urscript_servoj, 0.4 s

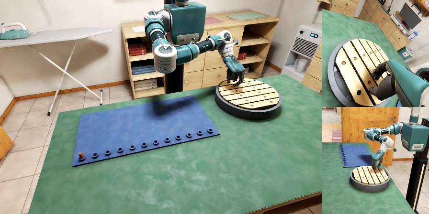R joints 78 8 -89 117 43 -92 80, 399 166 89, 0 -5 -100, 90 43 -2, 23, tips 15 26 124, 24 65 125, 6 64 125, -10 41 63, -22 40 56. Torso joints 657. Base. Camera 1127 -379 586, -78 17 -61, 24 97 -4
servoj([1.3619, 0.1314, -1.5614, 2.0392, 0.7487, -1.6074, 1.4034])
rq_move(193)
set_thumb([0.015, 0.026, 0.124])
set_index([0.024, 0.065, 0.125])
set_middle([0.006, 0.064, 0.125])
set_ring([-0.010, 0.041, 0.063])
set_little([-0.022, 0.040, 0.056])
set_torso([0.657])
set_base([0.000, 0.000, 0.0000])

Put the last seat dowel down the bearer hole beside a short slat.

servoj([1.3973, 0.3665, -1.5102, 2.1769, 0.8039, -1.6024, 1.3896])
rq_move(182)
set_thumb([0.015, 0.025, 0.124])
set_index([0.024, 0.068, 0.126])
set_middle([0.006, 0.068, 0.125])
set_ring([-0.010, 0.040, 0.065])
set_little([-0.022, 0.040, 0.058])
set_base([0.000, 0.000, 0.0001])
